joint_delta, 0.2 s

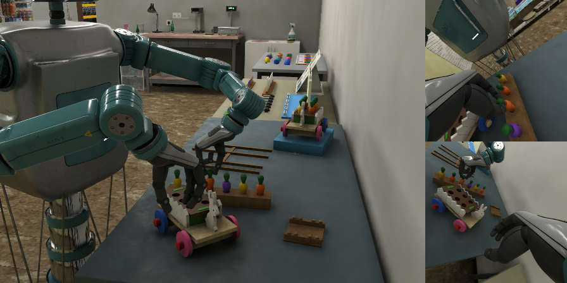R joints 66 43 -48 86 86 -76 -31, 540 -210 1042, 0 1 -100, 45 90 1, 30, tips 15 25 124, 24 69 125, 6 69 125. L joints 75 36 -82 85 110 -90 -99, 406 158 946, 0 0 -100, 82 57 0, 5, tips 15 -31 124, 16 -58 126, 7 -44 66. Torso joints 362. Base. Camera 930 -806 1403, -45 84 -32, 88 47 0

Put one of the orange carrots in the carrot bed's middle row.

R498500500499500501499501t501499500i500500500m500500500 L532502505517525483527495t501490497i501510497m500500498 T501 B500500500
